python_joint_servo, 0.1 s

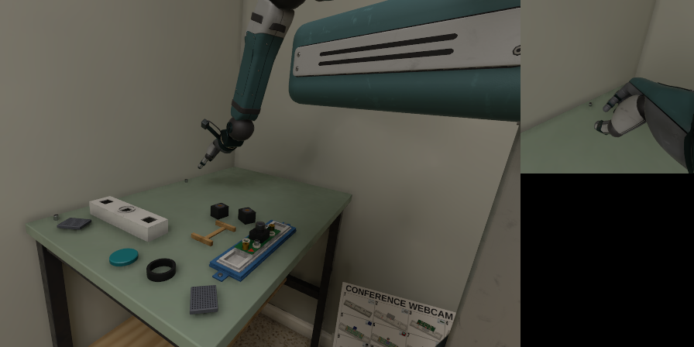R joints -1 74 86 -34 48, 737 48 912, 41 46 -79, 81 -58 8, 12, tips 15 28 125, 15 66 125, 6 43 74. Torso joints 837. Base. Camera -107 387 1133, 79 -55 -26, -55 -83 8
arm.servo_j([-0.019, 1.293, 1.494, -0.595, 0.838])
arm.gripper.move(0.012)
arm.move_thumb(0.015, 0.028, 0.125)
arm.move_index(0.015, 0.066, 0.125)
arm.move_middle(0.006, 0.043, 0.074)
torso.move(0.837)
base.move(0.000, 0.000, 0.000)

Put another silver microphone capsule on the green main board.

arm.servo_j([-0.020, 1.382, 1.269, -0.501, 0.955])
arm.move_thumb(0.015, 0.028, 0.124)
arm.move_index(0.015, 0.065, 0.125)
arm.move_middle(0.006, 0.043, 0.073)
